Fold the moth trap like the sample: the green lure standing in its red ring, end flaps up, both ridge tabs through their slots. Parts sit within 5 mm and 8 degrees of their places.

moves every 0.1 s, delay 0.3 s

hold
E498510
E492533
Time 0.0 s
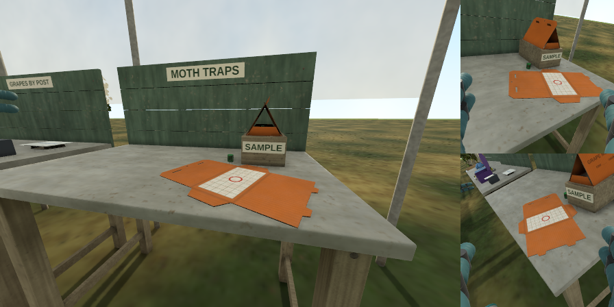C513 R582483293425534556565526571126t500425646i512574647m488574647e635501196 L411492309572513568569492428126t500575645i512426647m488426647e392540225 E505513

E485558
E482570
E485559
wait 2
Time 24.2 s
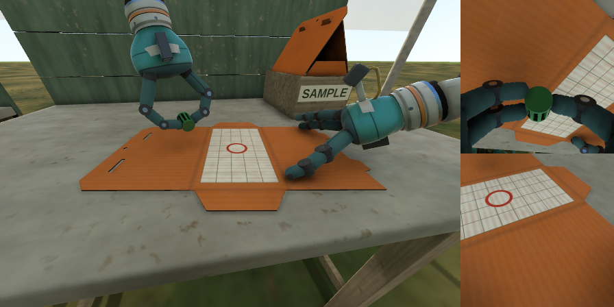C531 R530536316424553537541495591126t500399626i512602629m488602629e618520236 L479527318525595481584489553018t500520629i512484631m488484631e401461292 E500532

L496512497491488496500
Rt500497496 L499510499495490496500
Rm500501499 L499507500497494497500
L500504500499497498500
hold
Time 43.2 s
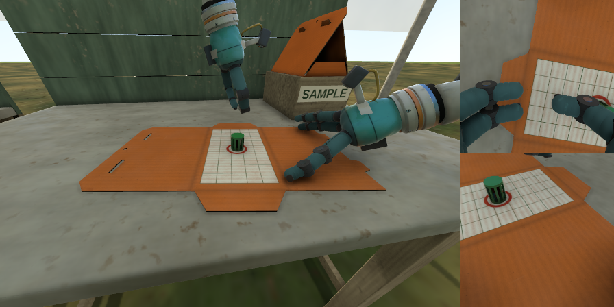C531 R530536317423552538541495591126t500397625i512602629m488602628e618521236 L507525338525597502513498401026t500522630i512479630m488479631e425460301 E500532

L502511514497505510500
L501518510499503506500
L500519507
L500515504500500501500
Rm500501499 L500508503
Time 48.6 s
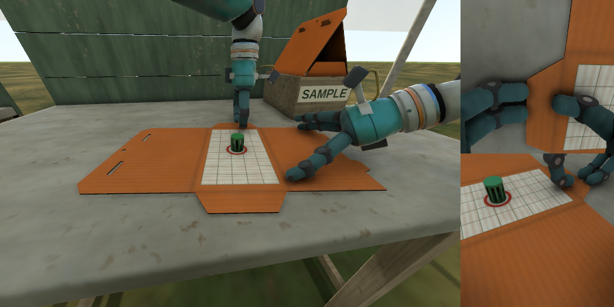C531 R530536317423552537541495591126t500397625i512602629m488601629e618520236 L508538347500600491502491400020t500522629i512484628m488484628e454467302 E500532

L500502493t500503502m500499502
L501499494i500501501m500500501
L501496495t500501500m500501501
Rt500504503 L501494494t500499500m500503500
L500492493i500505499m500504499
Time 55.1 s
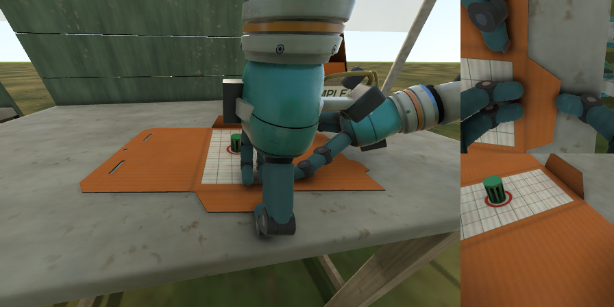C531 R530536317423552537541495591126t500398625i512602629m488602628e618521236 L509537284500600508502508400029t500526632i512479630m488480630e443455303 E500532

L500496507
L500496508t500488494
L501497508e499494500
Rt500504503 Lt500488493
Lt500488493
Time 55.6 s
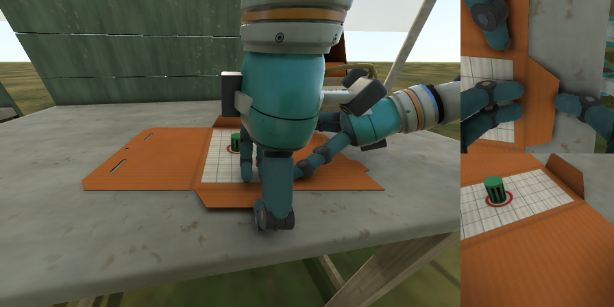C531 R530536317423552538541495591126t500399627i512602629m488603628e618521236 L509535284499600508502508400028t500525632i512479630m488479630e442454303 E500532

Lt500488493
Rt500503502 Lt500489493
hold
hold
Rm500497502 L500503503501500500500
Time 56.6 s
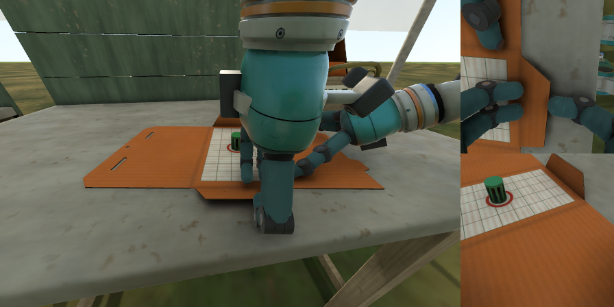C531 R530536317424552538542495591126t500399626i512602629m488603628e618521236 L509536282500600509500509400021t500517626i512479630m488479630e443453302 E500532

Rm500496503 L500504511t500498500m500499501
L500503513t500498500
L500501512t500498500i500499501m500498501
L500498511t500496501
L500495511t500495500
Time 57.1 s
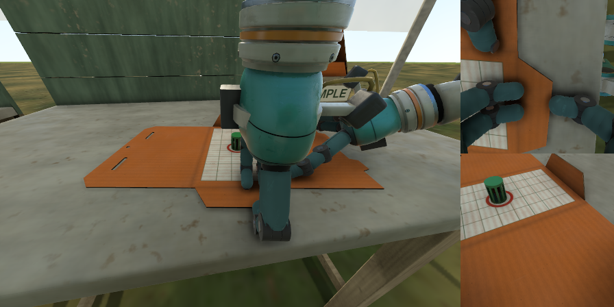C531 R530536317424552538542495591126t500399626i512602629m488603628e618521236 L509538283500600508500508400023t500520628i512480630m488480630e443455303 E500532

Rt500501501 L500493510m500501500
L500492510t500491496m500501500
L500492511t500490495
L500493512t500488494
L500494514
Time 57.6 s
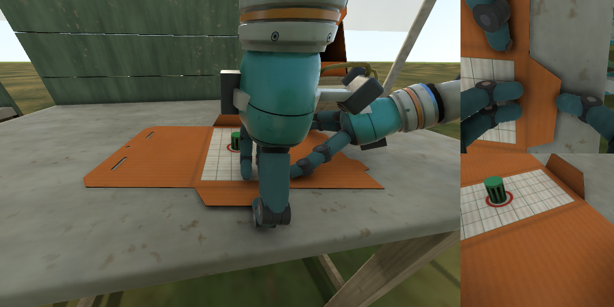C531 R530536317424552538542495591126t500398626i512602629m488603628e618521236 L509535285500600508500508400030t500527633i512479630m488479631e442454303 E500532

Rm500495503 L500496517t500487494
L500499519t500487494
L500503518503499500500t500489497
Rt500501501m500496503 L500504513504500500500t500498502i500504500m500504500
L500503508507500500500t500502505i500505500m500505500
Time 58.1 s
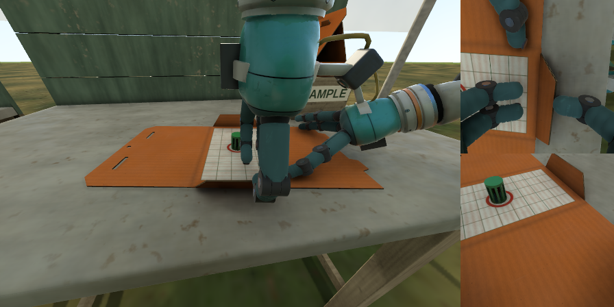C531 R530536318424552538542495590126t500399626i512602629m488602628e618521236 L509531289500600508500508400023t500520626i512479630m488479631e440451302 E500532

L500503504509500500500i500505500m500505500
L500505504510500500500t500504503i500501499m500501499
L500506506511500500500t500501501i500501499m500501499e510496499
L500508506509500500500t500499500i500502499m500502499
L501509506506500500500t500498500
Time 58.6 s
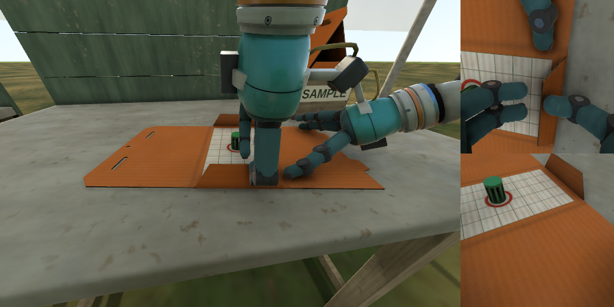C531 R530536317424552539543495590126t500398625i512602629m488602628e618521236 L509532294500598520500520402014t500515628i512484630m488484631e441450302 E500532

L500509506t500497499i500502499m500503499
L500508505t500497499i500502499m500503499
L500506503t500503502i500500501m500499501
L500505504t500504504
hold
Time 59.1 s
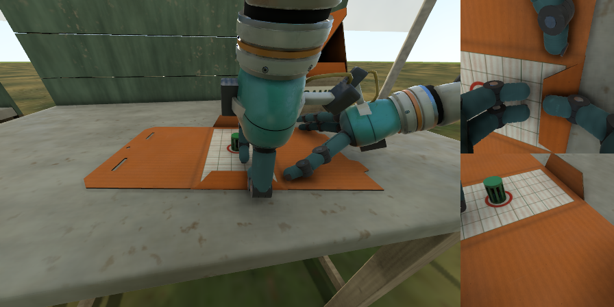C531 R530537317424552539543495590126t500398626i512602629m488602628e618521236 L509536296500595531500531405010t500513627i512486629m488486629e445451302 E500532

L500504503t500508504i500495501m500495501
L500500502500500500500t500512504i500494500m500493500
L500495501499500500500t500513504
Rt500501501 L498486500497500500500t500511504i500497500m500497500
L494478500496500500500t500507502
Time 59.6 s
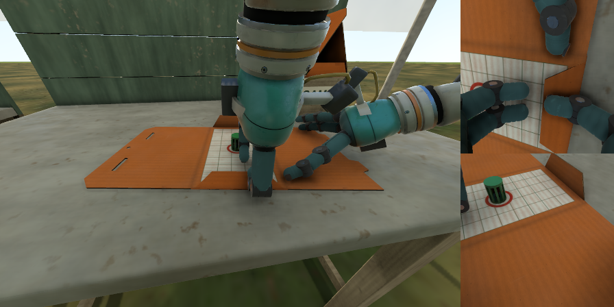C531 R530537317424552539542495590126t500398626i512602629m488602628e618521236 L509536297500595530500530405015t500516628i512483630m488483631e444451302 E500532

L485479500497500500500
L478484500497500500500t500500499
L477491500t500496498
L481496501t500494498
L490499501
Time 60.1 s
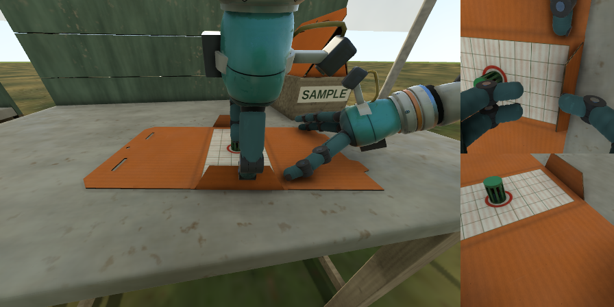C531 R530537317424552539542495590126t500398625i512602629m488602628e618521236 L504527296500597525500525403032t500529632i512479630m488479630e438446301 E500532

Lt500497499
L500501501
Lt500499500
hold
L500500501499499500500t500507500i500491500m500492500
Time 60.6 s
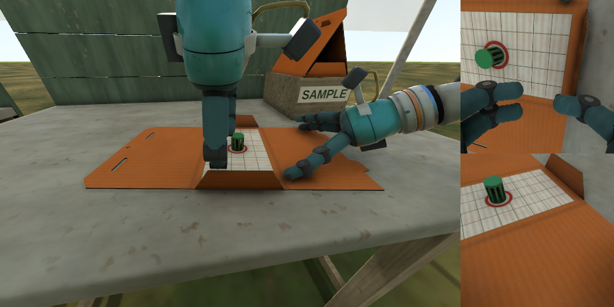C531 R530537317424552539542495590126t500398625i512602629m488602628e618521236 L497525296501597524500524403027t500523630i512479630m488479630e429444300 E500532

R500512498 L498500502498497499500t500513504i500483508m500483508
R500511498 L494499504497494497500t500517512i500477516m500477516
R500509498 L490497505495491495500t500526515i500475514m500475514
R500506498 L486496506493489493500t500524511i500483507m500483507
R500503498 L485496507492487492500t500516504i500487502m500487502
R500498498t500508507i500492505m500490506 L485496507492486492500t500508500
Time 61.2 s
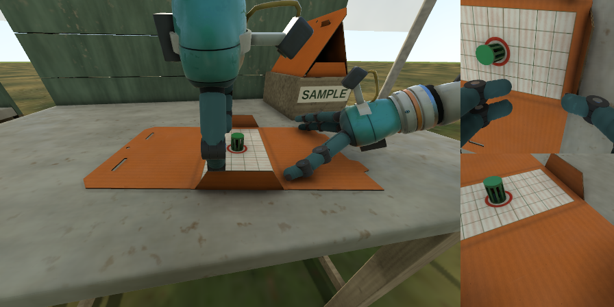C531 R530537317424552538542495590126t500398626i512602629m488602628e618521236 L496525297501598522505522403054t500534635i512464639m488464639e426444299 E500532

R500491498499499500500t500512510i500487508m500486509 L485496507492486492500t500503499e470499488
R501485499496501501500t500512510i500487508m500487509 L484496507492486492500e472500487
R502483500493503501500t500512509i500489507m500488508 L484496507492486492500
R505485500489505501500t500512508i500488508m500487508 L484496507492486492500
R506488499486507502500t500512508i500488508m500486508 L484496507492486493500
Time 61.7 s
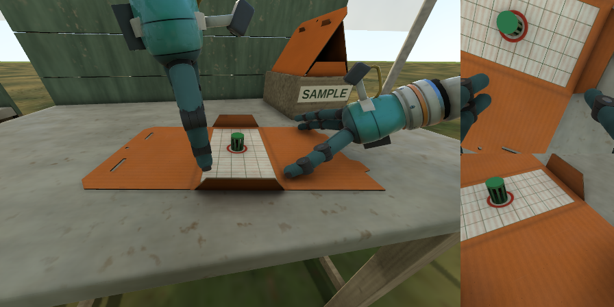C531 R530535316424553537542496591126t500404631i512595633m488594634e619520236 L488522300512599509531505405099t500559645i512443647m488443647e410445294 E500532

R507491499484508502500t500511506i500488507m500488506 L484496506492486493500
R508491499483508502500t500510503i500488504m500489503 L484496506492486492500
R507491499483508502500t500509501i500488502m500490501 L484497506492486492500
R507492499483508501500i500488500m500487500 L484497506492486492500
R507492500483508501500t500502500i500489500m500490500 L485496506492487492500
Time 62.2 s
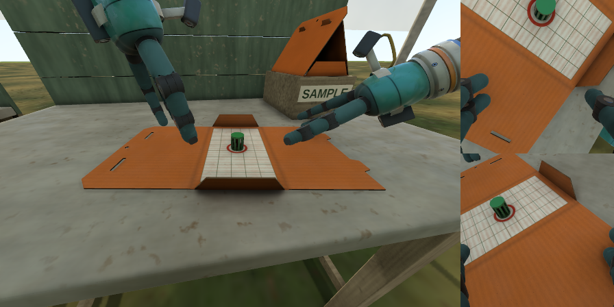C531 R533527316427559533551516584126t500422644i512578645m488576645e621515241 L480519304525597500554486417099t500559645i512442647m488442647e395447286 E500532

R507491500484508502500t500504500i500495500m500495500 L485496506492487492500
R507491499484508502500t500508501i500499500 L485496507492486492500
R508492499483508501500t500512503i500490501m500490501 L484496506492486492500
R508492500483508501500t500501500i500498500m500498500 L484497506492486492500
R508492500483508502500t500502499i500499500 L484497506492486492500
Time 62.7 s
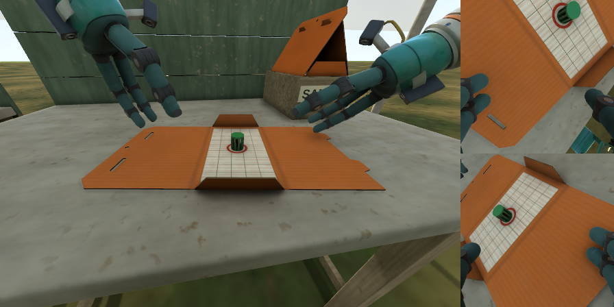C531 R537522315429566525562542566111t500432645i512560647m488560647e623510246 L472517307540591494570465437099t500559645i512442647m488442647e383449277 E500532

R507491499484508502500t500501498 L485496506492486492500
R507491499484508501500t500511501i500491501m500492501 L485496506492486492500
R508492500483508501500t500501500i500501500m500501500 L484496506492486492500
R508492500483508502500 L484496506492486492500e491497485
R507493499484508502500t500496499i500505499 L485498505492487492500
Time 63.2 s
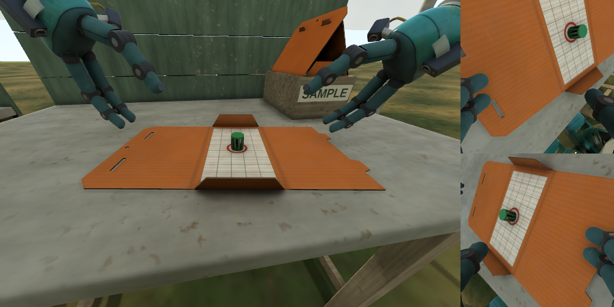C531 R541517315430570514569561539100t500440646i512557647m488557647e624504251 L463514311555583494576446464099t500559645i512442647m488442647e375451267 E500532

R507496499486507501500 L487501505493488493500
R506502500488506501500 L489507504494490495500
R504511500492504501500 L492513502496494497500
R503516500495502501500 L495516501498497498500
R502515500 L498514500
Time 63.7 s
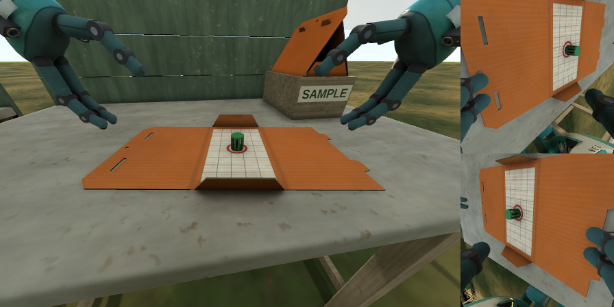C531 R545513314430571504571570508099t500441646i512558647m488557647e625499254 L455512314568573498573432493099t500559645i512442647m488442647e371450259 E500532

R501510500 L500510500
L500505500
hold
R500501500
hold
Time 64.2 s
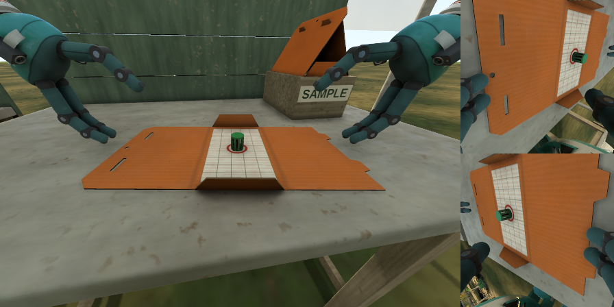C531 R547520314429570500570571499099t500441646i512558647m488557647e625502252 L453519315571571500571429500099t500559645i512442647m488442647e370453258 E500532

hold
hold
L500500499
hold
hold
hold
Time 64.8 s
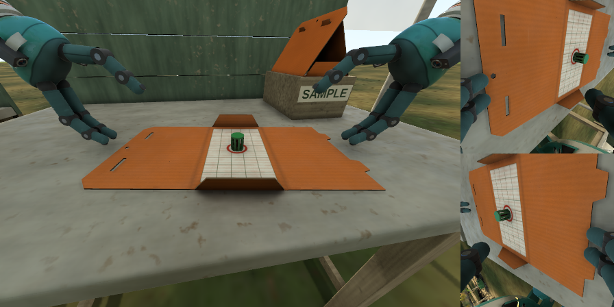C531 R547520314429570500570571499099t500441646i512558647m488557647e625502252 L453519315571571500571429500099t500559645i512442647m488442647e370453258 E500532

hold
Le499507499
Le497513497
Le497517497
Le497515496
Re498501499 Le498516497
Le498518497
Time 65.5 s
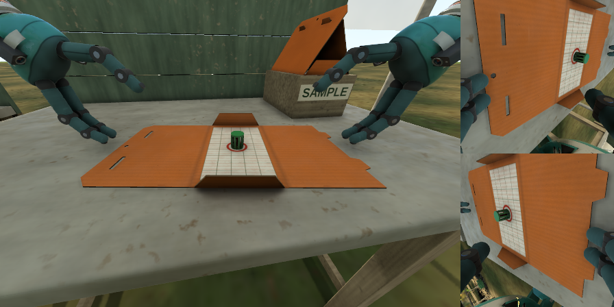C531 R547519314429570500570571499100t500441646i512558647m488557647e625501253 L453518314571571499571429500099t500559645i512442647m488442647e369455258 E500532

Le498519497
L500499501e498519496
Le499521497
Le500522497
R500500500 Le501524497
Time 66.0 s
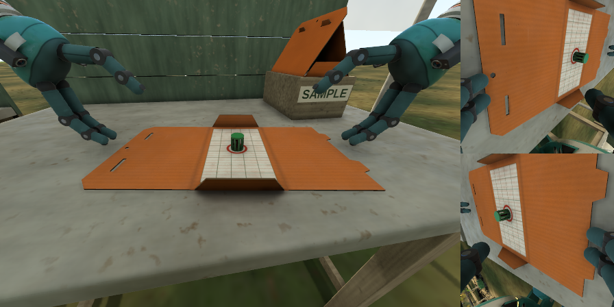C531 R547520314429570500570571499100t500441646i512558647m488557647e625502252 L452519314570571500571430499099t500559645i512442647m488442647e368465256 E500532

Le502526497
Le504528498
Le506530498
Le507530498
Le510532499
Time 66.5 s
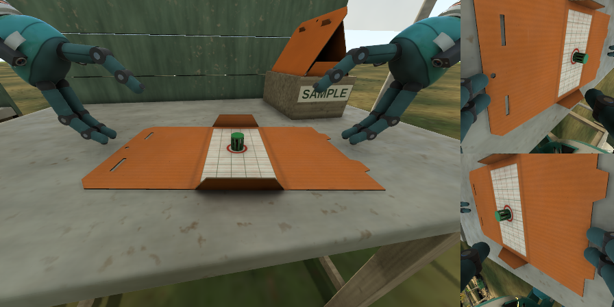C531 R547520314429570500570571499100t500441646i512558647m488557647e625502252 L453519314571571499571429499099t500559645i512442647m488442647e368478254 E500532

Le512533500
Le515533501
Le517534501
L501499501e520532502
R497500499 L504500497500499500500e516524501
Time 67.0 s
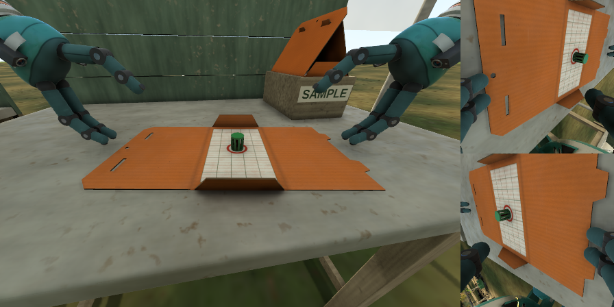C531 R547520314429570500570571499100t500441646i512558647m488557647e625502252 L452519314571571499571429499099t500559645i512442647m488442647e373495254 E500532

R493500499 L509500491e507513497
R486500497 L518500480
R479500495 L527498471
R472501493 L533498465
R466500493 L536497462500500500500
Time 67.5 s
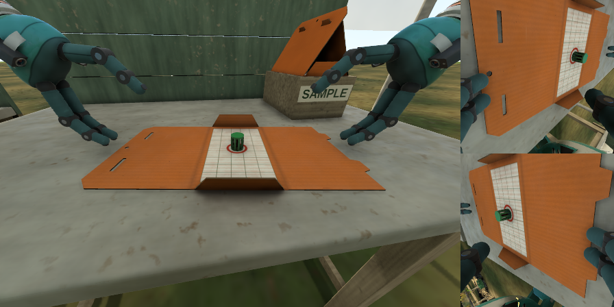C531 R545520314429570500570571499100t500441646i512558647m488557647e624503253 L454519313571571500571429500099t500559645i512442647m488442647e381509253 E500532

R465500492500499500500 L537498461
R468501493 L537499462
R475502494 L537499467
R482503495 L536501472e520514512
R489503497 L529501481
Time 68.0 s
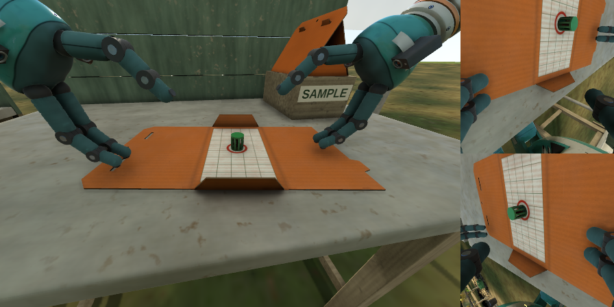C531 R530520310429570500570571500100t500441646i512558647m488557647e619505259 L472518294570571500571430500099t500559645i512442647m488442647e382513251 E500532

R495502499 L517501490
R498501500 L510501495500500500500
R499501500 L508502496e510507502
R499502500 L508501496e513511501
L510500497501500500500e527523497
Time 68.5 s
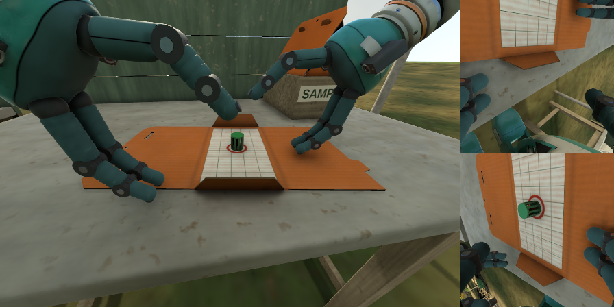C531 R521521308429570500570571500100t500441646i512558647m488557647e615508262 L488518281571571500571429500099t500559645i512442647m488442647e390518256 E500532

R500502499 L511500497502501500500e554543489
R500500500 L499502500500500501500
hold
L499499501500500500500
hold
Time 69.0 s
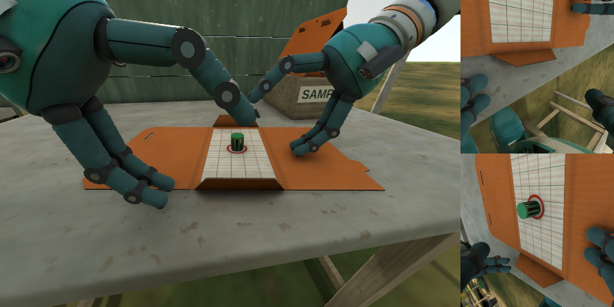C531 R520522308429570500570571500100t500441646i512558647m488557647e614508262 L491519279570571500571430500099t500559645i512442647m488442647e395522257 E500532

hold
L500500501
Le494494502
Le491490503
L499500500e491490503
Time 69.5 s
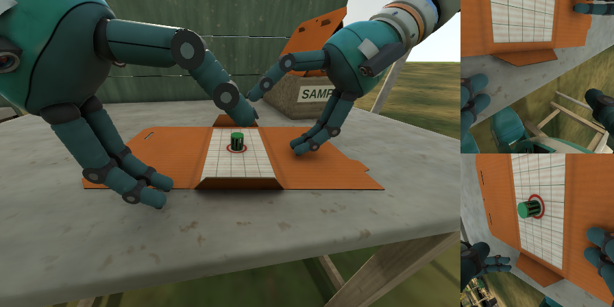C531 R520522308429570500570571500100t500441646i512558647m488557647e614508262 L491519280570572500572430500099t500559645i512442647m488442647e395521258 E500532

hold
hold
hold
hold
L500500500
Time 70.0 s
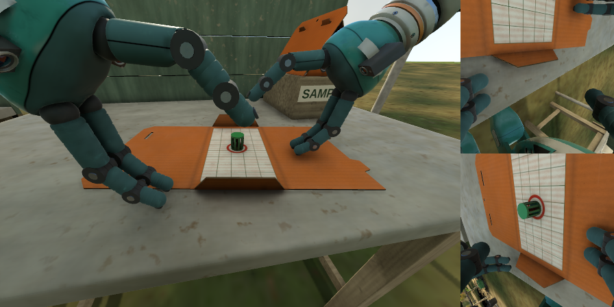C531 R520522308429570500570571500100t500441646i512558647m488557647e614508262 L491519279570572500572430500099t500559645i512442647m488442647e392518259 E500532

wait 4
R499501500 L502501501500500503500
L505501501500500506500
R499501500 L511503502500500510500
R499502499 L515505501500501514500
R498503499 L518506497500501517500
R497503499 L521507494500500518500
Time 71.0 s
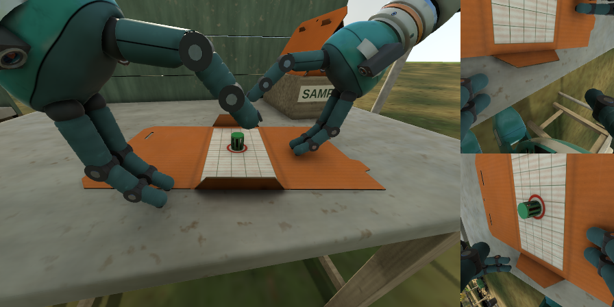C531 R520522308429570500570571500100t500441646i512558647m488557647e614508262 L492519280567575500575433500099t500559645i512442647m488442647e394517262 E500532

R497503499 L523507493500500517500e546480539
R498503499 L524507494501500515500e542475534
R498503498 L524507496501500512500e537474528
R498503499 L523506498500500509500e532475522
R498502499 L517504499500500506500e523481515
